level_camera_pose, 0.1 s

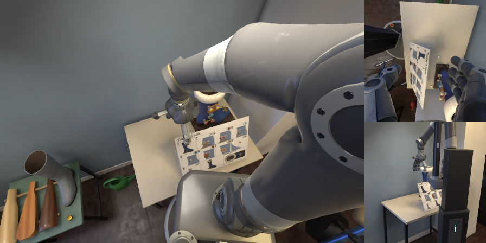R -8 600 338, 0 100 0, -36 0 93, 120, tips 0 -73 176, 30 70 178, 0 70 178, -30 70 178. Base. Head 5 59. Camera 1005, 0 86 52, 100 0 0
R498650335500600500464500593120t500500500i500500500m500500500r500500500 B500500500 E500500

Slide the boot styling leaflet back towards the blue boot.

done
